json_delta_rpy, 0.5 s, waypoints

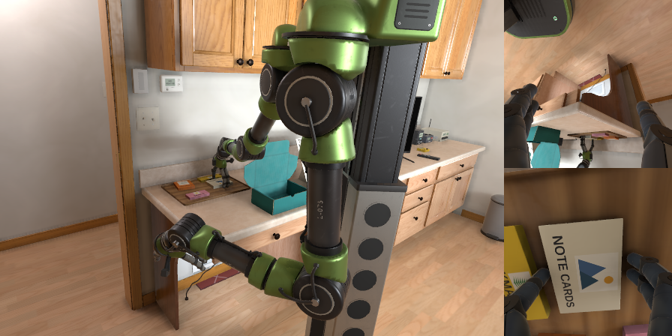R 301 -843 780, 0 0 -100, -58 81 1, 102, tips 0 -60 145, 12 59 147, -12 59 147. L 380 -59 820, -10 -57 -82, 98 -18 0, 126, tips 0 75 145, 12 -74 147, -12 -74 147. Base. Camera 223 775 1413, -6 -95 -32, -100 4 5

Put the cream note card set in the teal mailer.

{"right": {"position": {"x": 0.0, "y": 0.3, "z": -1.3}, "rotation": {"roll": -0.1, "pitch": -0.1, "yaw": 0.0}, "grip": 0.68, "thumb": {"thumb_x": 0.0, "thumb_y": 7.6, "thumb_z": 0.4}, "index": {"index_x": 0.0, "index_y": -6.8, "index_z": -0.2}, "middle": {"middle_x": 0.0, "middle_y": -6.7, "middle_z": -0.2}}, "left": {"position": {"x": 0.1, "y": -0.2, "z": 0.0}, "rotation": {"roll": 0.1, "pitch": -0.1, "yaw": 0.0}, "middle": {"middle_x": 0.0, "middle_y": -0.1, "middle_z": 0.0}}, "base": {"forward": 0.0, "left": -0.1, "turn_left": 0.0}}
